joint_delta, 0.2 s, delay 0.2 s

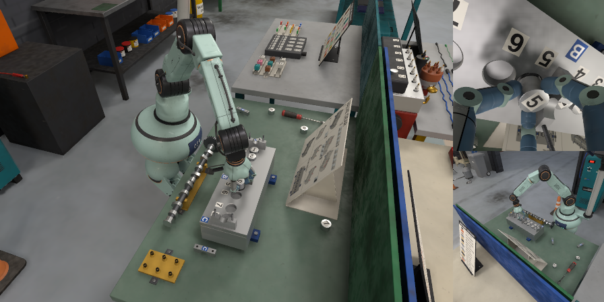R joints 45 31 94 18 60 -145, 365 -314 144, 0 24 -97, 0 97 24, 28, tips 0 -17 146, 21 12 146, -22 13 146. Torso joints 266. Base. Camera 584 -1019 945, -26 70 -66, 94 33 -2

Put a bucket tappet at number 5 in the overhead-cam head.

R498506506502486499485t500502499i495498498m505498498 B500500500
